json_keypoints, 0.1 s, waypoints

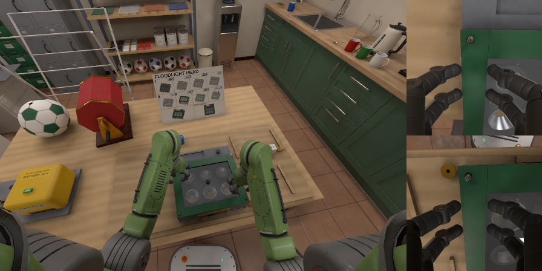R 368 -156 110, 0 0 -100, -20 98 0, 32, tips 18 -24 145, 18 25 145, -18 25 146, -18 -24 145. L 411 116 110, 0 0 -100, 20 -98 0, 32, tips 19 23 145, 18 -24 145, -18 -24 145, -18 24 146. Base. Head 0 52. Camera 107 0 784, 62 0 -78, 0 -100 0
{"right": {"points": [367.6, -156.8, 230.3, 372.9, -182.1, 110.2, 362.2, -130.9, 110.4], "thumb": [18.3, -23.6, 144.8], "index": [18.4, 24.7, 145.3], "middle": [-18.4, 24.5, 145.7], "ring": [-18.4, -24.0, 145.4]}, "left": {"points": [410.7, 116.3, 229.9, 416.0, 91.0, 109.9, 405.9, 141.6, 109.8], "thumb": [18.7, 23.4, 145.4], "index": [18.4, -24.1, 145.3], "middle": [-18.4, -23.7, 145.1], "ring": [-18.4, 24.0, 146.0]}, "base": [0.0, 0.0, 0.000], "head": [0.002, 0.901]}

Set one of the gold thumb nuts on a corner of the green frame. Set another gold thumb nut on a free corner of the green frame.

{"right": {"points": [371.0, -158.2, 239.7, 376.7, -184.0, 119.7, 365.6, -132.1, 119.8], "thumb": [18.3, -25.5, 145.8], "index": [18.4, 24.8, 145.2], "middle": [-18.4, 24.3, 145.4], "ring": [-18.4, -25.1, 145.9]}, "left": {"points": [413.1, 116.7, 239.3, 418.3, 91.6, 119.3, 407.6, 141.8, 119.3], "thumb": [18.7, 23.2, 145.4], "index": [18.4, -23.9, 145.2], "middle": [-18.4, -23.6, 145.0], "ring": [-18.4, 24.1, 146.0]}, "base": [0.0, 0.1, 0.000], "head": [0.003, 0.898]}
